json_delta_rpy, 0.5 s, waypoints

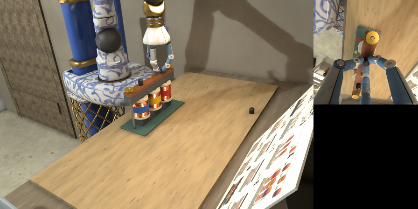R 396 -34 176, 0 -1 -100, 99 -10 0, 10, tips 0 -14 145, 13 6 146, -9 6 146. Base. Camera 1045 -654 498, -66 60 -46, 70 71 -9

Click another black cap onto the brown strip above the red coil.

{"arm": {"position": {"x": -0.6, "y": 0.0, "z": -6.9}, "thumb": {"thumb_x": 0.0, "thumb_y": 19.6, "thumb_z": -11.5}, "index": {"index_x": -25.8, "index_y": -16.1, "index_z": -19.3}, "middle": {"middle_x": 24.3, "middle_y": -11.8, "middle_z": -17.0}}, "base": {"forward": 0.0, "left": 0.1, "turn_left": 0.0}}
